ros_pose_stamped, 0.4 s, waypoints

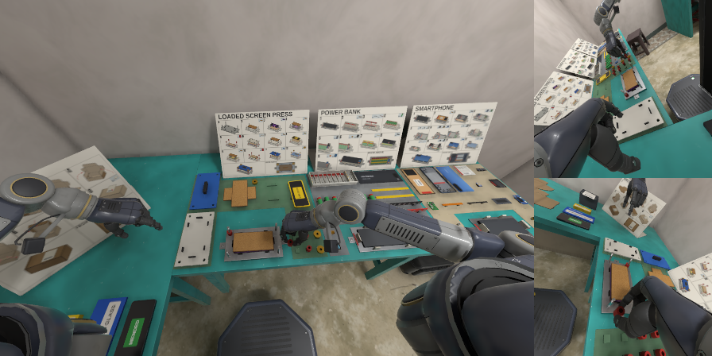R 324 -102 97, -16 8 -98, 42 91 0, 4, tips 15 34 124, 15 61 126, 7 45 65, -10 41 58, -22 41 53. L 364 340 171, 0 0 -100, -18 98 0, 54, tips 15 0 124, 15 -94 125, 6 -44 74, -10 -40 66, -21 -40 59. Base. Camera 110 -6 667, 65 -6 -76, -8 -100 0
right_pose: {position: {x: 0.3241, y: -0.1019, z: 0.0969}, orientation: {x: -0.216, y: -0.972, z: -0.020, w: 0.086}}
right_gripper: {position: 0.0043}
right_thumb: {thumb_x: 0.0151, thumb_y: 0.0336, thumb_z: 0.1242}
right_index: {index_x: 0.0154, index_y: 0.0613, index_z: 0.1256}
right_middle: {middle_x: 0.0069, middle_y: 0.0445, middle_z: 0.0651}
right_ring: {ring_x: -0.0102, ring_y: 0.0412, ring_z: 0.0583}
right_little: {little_x: -0.0215, little_y: 0.0405, little_z: 0.0530}
left_pose: {position: {x: 0.3637, y: 0.3404, z: 0.1706}, orientation: {x: 0.088, y: -0.996, z: 0.002, w: 0.000}}
left_gripper: {position: 0.0542}
left_thumb: {thumb_x: 0.0152, thumb_y: 0.0003, thumb_z: 0.1245}
left_index: {index_x: 0.0154, index_y: -0.0940, index_z: 0.1254}
left_middle: {middle_x: 0.0062, middle_y: -0.0437, middle_z: 0.0742}
left_ring: {ring_x: -0.0099, ring_y: -0.0401, ring_z: 0.0661}
left_little: {little_x: -0.0211, little_y: -0.0396, little_z: 0.0593}
base: {forward: 0.0000, left: 0.0000, turn_left: 0.000}

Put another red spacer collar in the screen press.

right_pose: {position: {x: 0.3239, y: -0.0032, z: 0.0999}, orientation: {x: -0.216, y: -0.972, z: -0.020, w: 0.086}}
right_gripper: {position: 0.0000}
right_thumb: {thumb_x: 0.0152, thumb_y: 0.0400, thumb_z: 0.1221}
right_index: {index_x: 0.0165, index_y: 0.0531, index_z: 0.1235}
right_middle: {middle_x: 0.0069, middle_y: 0.0444, middle_z: 0.0641}
right_ring: {ring_x: -0.0098, ring_y: 0.0419, ring_z: 0.0570}
right_little: {little_x: -0.0213, little_y: 0.0413, little_z: 0.0518}
left_pose: {position: {x: 0.3641, y: 0.3410, z: 0.1701}, orientation: {x: 0.088, y: -0.996, z: 0.003, w: 0.000}}
left_gripper: {position: 0.0544}
left_index: {index_x: 0.0154, index_y: -0.0942, index_z: 0.1254}
left_middle: {middle_x: 0.0062, middle_y: -0.0438, middle_z: 0.0736}
left_ring: {ring_x: -0.0099, ring_y: -0.0400, ring_z: 0.0655}
left_little: {little_x: -0.0208, little_y: -0.0396, little_z: 0.0594}
base: {forward: 0.0001, left: 0.0000, turn_left: 0.000}
